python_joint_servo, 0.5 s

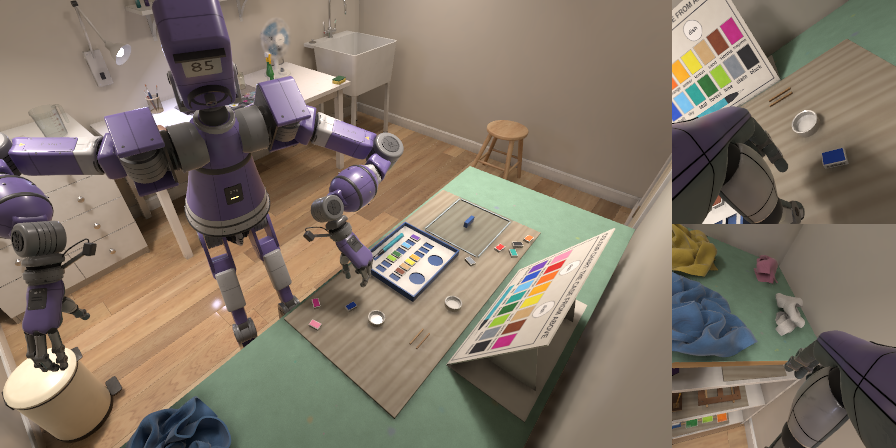R joints 85 116 -80 135 -122 52 -121, 312 -451 188, 0 0 -100, 91 -43 0, 96, tips 15 -12 123, 21 106 124, 4 106 125, -13 107 122. L joints 69 58 -79 132 23 -90 96, 403 202 64, 1 -1 -100, -93 -38 0, 21, tips 14 -21 124, 15 -72 126, 6 -43 74, -10 -40 66. Torso joints 493. Base. Camera 967 -173 854, -66 37 -65, 51 86 -3
right.servo_j([1.480, 2.031, -1.392, 2.352, -2.137, 0.912, -2.107])
right.gripper.move(0.096)
right.move_thumb(0.015, -0.012, 0.123)
right.move_index(0.021, 0.106, 0.124)
right.move_middle(0.004, 0.106, 0.125)
right.move_ring(-0.013, 0.107, 0.122)
left.servo_j([1.197, 1.020, -1.383, 2.305, 0.400, -1.563, 1.679])
left.gripper.move(0.021)
left.move_thumb(0.014, -0.021, 0.124)
left.move_index(0.015, -0.072, 0.126)
left.move_middle(0.006, -0.043, 0.074)
left.move_ring(-0.010, -0.040, 0.066)
torso.move(0.493)
base.move(0.000, 0.000, 0.000)

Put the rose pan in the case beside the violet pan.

right.servo_j([1.479, 2.030, -1.395, 2.352, -2.139, 0.910, -2.106])
left.servo_j([1.249, 0.563, -1.402, 2.081, 0.386, -1.841, 1.783])
left.move_thumb(0.015, -0.021, 0.124)
left.move_middle(0.006, -0.044, 0.074)
left.move_ring(-0.010, -0.040, 0.065)
